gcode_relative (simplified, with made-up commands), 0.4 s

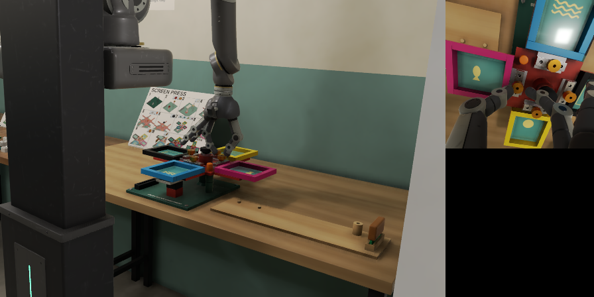R 537 51 942, 0 0 -100, -18 98 0, 22, tips 0 -24 176, 30 125 157, 0 21 178, -30 125 157. Base. Camera -595 -775 1267, 79 57 -22, 59 -80 5

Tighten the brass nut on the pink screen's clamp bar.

G91 G1 X-1.9 Y-1.4 Z-1.5 A0.0 B0.0 C48.3 S15.7
M100 (thumb) 0.0 4.4 -0.1
M100 (middle) 0.0 -4.5 -0.3
